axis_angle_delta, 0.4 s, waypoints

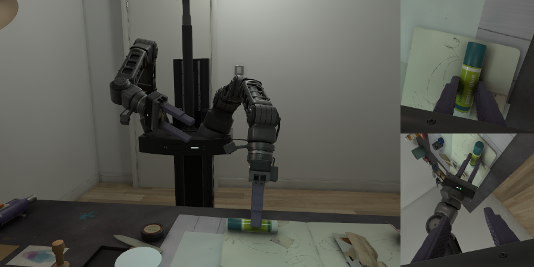R 642 118 229, 28 87 -41, -48 -25 -85, 56. L 789 307 32, 40 -7 -91, -91 1 -40, 28. Camera 1437 269 378, -97 -14 -19, -14 99 -2

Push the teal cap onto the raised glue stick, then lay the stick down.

right position: 0.0 0.0 0.0
left position: 0.1 0.0 0.1; gripper: 4.3
